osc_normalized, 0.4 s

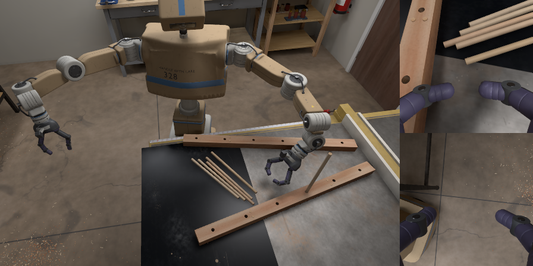R 525 -480 145, 24 17 -96, 32 -94 -9, 65, tips 0 -41 146, 0 41 147. L 536 422 72, 39 -59 -71, -86 -51 -5, 24, tips 0 20 130, 0 -20 130. Base. Camera 1113 210 987, -66 -9 -75, -11 99 -2

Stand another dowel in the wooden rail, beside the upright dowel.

[0.001, -0.005, -0.001, 0.000, 0.000, 0.000, -0.04, 0.000, 0.000, 0.000, 0.000, 0.000, 0.000, 0.051, -0.266, -0.066, 0.486, 0.000, -0.527, 0.62, 0.000, 0.000, 0.000, 0.000, 0.000, 0.000, 0.000, 0.000, 0.000]
